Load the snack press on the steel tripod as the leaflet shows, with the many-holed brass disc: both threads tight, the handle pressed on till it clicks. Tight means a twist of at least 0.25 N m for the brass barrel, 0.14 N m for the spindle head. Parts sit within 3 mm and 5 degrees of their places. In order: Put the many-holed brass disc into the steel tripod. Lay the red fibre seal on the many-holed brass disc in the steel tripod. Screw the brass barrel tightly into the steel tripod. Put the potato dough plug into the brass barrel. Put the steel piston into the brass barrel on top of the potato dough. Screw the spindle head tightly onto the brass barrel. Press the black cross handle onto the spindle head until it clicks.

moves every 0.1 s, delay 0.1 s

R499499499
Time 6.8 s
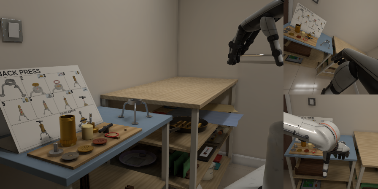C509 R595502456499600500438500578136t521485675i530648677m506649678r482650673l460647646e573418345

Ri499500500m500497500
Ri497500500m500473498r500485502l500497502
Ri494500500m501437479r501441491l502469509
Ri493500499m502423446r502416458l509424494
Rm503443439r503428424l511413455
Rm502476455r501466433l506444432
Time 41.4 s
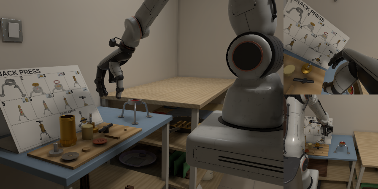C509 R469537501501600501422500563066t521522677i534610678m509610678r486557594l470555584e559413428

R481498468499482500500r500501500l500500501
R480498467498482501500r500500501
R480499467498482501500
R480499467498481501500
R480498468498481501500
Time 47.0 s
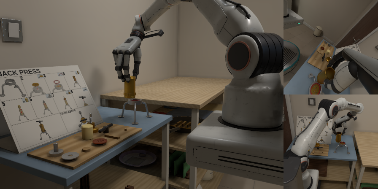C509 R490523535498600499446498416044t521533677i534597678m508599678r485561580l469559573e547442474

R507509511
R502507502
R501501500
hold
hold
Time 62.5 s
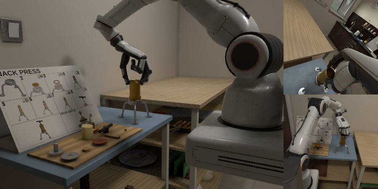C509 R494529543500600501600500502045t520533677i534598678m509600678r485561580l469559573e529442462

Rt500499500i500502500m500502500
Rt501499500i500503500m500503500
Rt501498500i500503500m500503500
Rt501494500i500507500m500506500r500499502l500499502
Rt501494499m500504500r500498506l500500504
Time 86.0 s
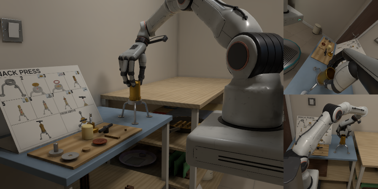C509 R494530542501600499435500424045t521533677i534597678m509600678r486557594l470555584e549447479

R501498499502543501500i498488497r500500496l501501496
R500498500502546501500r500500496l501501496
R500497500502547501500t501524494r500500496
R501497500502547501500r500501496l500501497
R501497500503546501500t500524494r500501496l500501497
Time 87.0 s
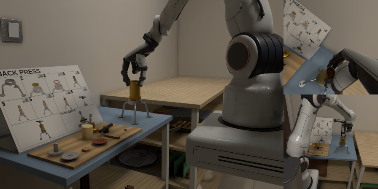C509 R494530542499600498418500557042t523535676i534597678m509600678r486558582l469558574e561418446

R502496501502517499500
R502496501502515499500
R502496501501514499500t498524494r500502499
R502496501501514500500
R502496501501515500500
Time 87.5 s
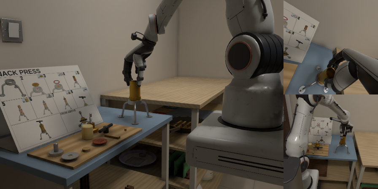C509 R493530542499600499440501580042t522535677i534597678m509600678r486560580l469559572e561416441

R502496501501515499500
R502496501501515499500
R502496500501515499500
R502496500501515499500
R502496500500516499500
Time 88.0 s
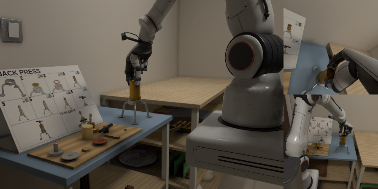C509 R493531542499600499465500594042t521535677i534597678m509600678r486561580l469559572e559415438

R502497500500517499500
R502497500500523499500t498523494
R502497500501528499500
R502497500501527498500
R502496500500518498500
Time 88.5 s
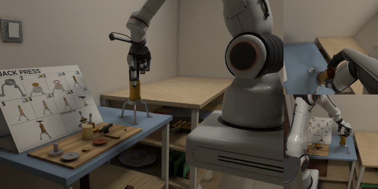C509 R493530542498600500506500600042t520535676i534597678m509601678r486561580l469559572e555416438

R503497500500510499500
hold
hold
R503496499500504499500
R504496499500509499500
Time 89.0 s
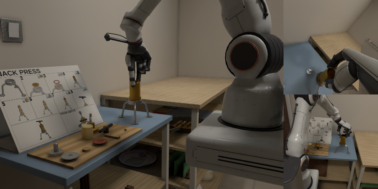C509 R493530543499600500519500598042t519535676i534596678m509601678r486561580l469559572e552418440

R504497499500513499500
R504497499500515499500t502523494
R504497499499517499500
R504497499499517499500
R504497499500517499500
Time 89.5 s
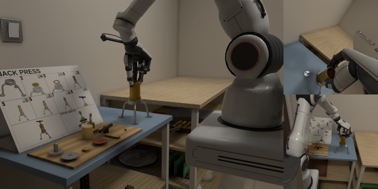C509 R493530543499600500543500590042t518535676i534596678m509601678r486561580l469559572e548420442

R504497498500518499500
R504497498499518499500t504524494m499485495
R504497498499518499500
R505497498499518499500t507524494m499484495
R504497498499517499500
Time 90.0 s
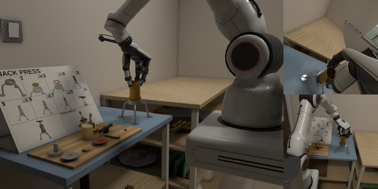C509 R493530543499600500568500573042t515535676i535596678m509600678r486561580l469559572e542424447

R503497498499513499500t509525494
R502497498499509500500
R503497498500508500500t513525494
R502497498500508500500
R502497498499508500500
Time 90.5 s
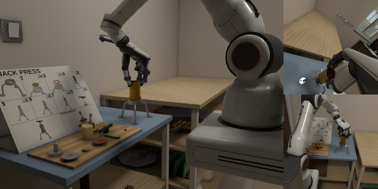C509 R494530543500600501579500561042t514534676i535596678m510599678r486561580l469559572e538428450

R501499499500500500500t515525494
hold
hold
Rt515526494m499487496
hold
Rt515525494
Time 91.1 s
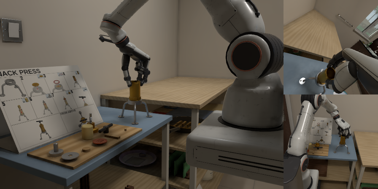C509 R494530543500600501579500561042t515534676i535596678m509599678r486561580l469559572e538428450

Rt507512498i498495499m500494498
Rt500499500i500501500m501500500
Rm500501500
Rt500498500i500502500m500501500
Rt501498500i500502500m499502500
Rt501497500i500503500m500503500
Rt503492500i499509500m500508500r500500504l500499502
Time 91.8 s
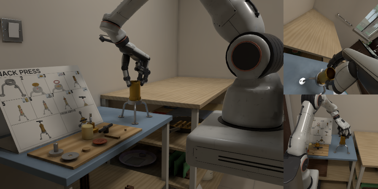C509 R494530543500600501580500560048t515531676i535599678m509602678r486561580l469559572e538428450

Rt504494500m500506500r500499506l501497508
Rt505496500r500497510l501498506
Rm500500499l502497506
Rr500500504l501498504
Rr500500503l501498504
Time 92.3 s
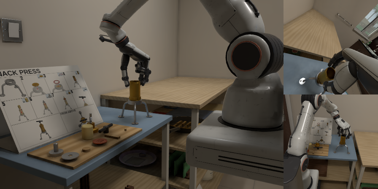C509 R494530543500600501580500560062t520525676i534608678m509608678r486558590l470556580e538428450

Rt501500500r500500503
Rr500498503l500501502
Rr500499502
Rl500501501
R501497499
R501491499
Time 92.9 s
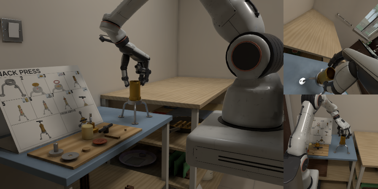C509 R494530543500600501580500560062t521525676i534608678m509608677r486557594l470555584e538428450

R500483499
R499470497500499500500
R497462493500496500500t500503500i500497500m500497500
R492467483500490500500t500505500i500495500m500496500
R487480474500486500500
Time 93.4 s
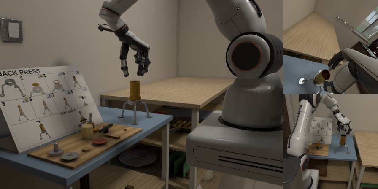C509 R493517541499600501577500564059t521526676i534606678m509607677r486557594l470555584e540425447

R484496469500484500500i499499500m499499500
R484508468500483500500t501511498i499495499m499495499r500500497l501501498
R484514467499482500500t500502500i500498500m500499500r499500500l501500500
R484515468499483500500t501509499i500495499m500496499r500500498l501500498
R484516468500483501500t499495501i500503501m500502501r500500502l500500502
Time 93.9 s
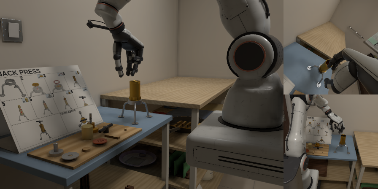C509 R484518524500600501553500585046t522534676i533601678m509602677r486557593l470556583e546418435

R484516467500483501500
R485515468499483501500m500502501l500500502
R485515469499483501500
R484516468499482501500
R484515468500483501500
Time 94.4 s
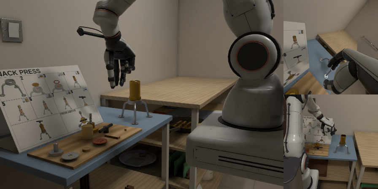C509 R474528507500600501523499597051t521531676i533603678m509603678r486557594l470556585e549415427

R484516468499483500500
R484516469499483500500
R485515469499483501500
R485515469499482501500
R485515469499482501500
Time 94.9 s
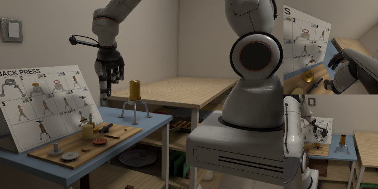C509 R465537490500600500490500599051t521530676i533603678m509603678r486557594l470556585e550414423

R484516469499483501500
R484516469499483501500
R485516469499483501500
R486515471500484501500
R488514476500486501500
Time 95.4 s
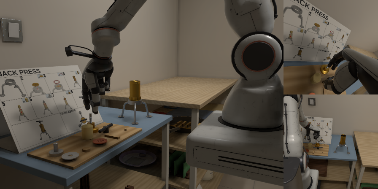C509 R456546473501600500458500591051t521530676i533603678m509603678r486557594l470556585e549414421

R492513485499491501500
R497513494
R500508499499499501500
hold
hold
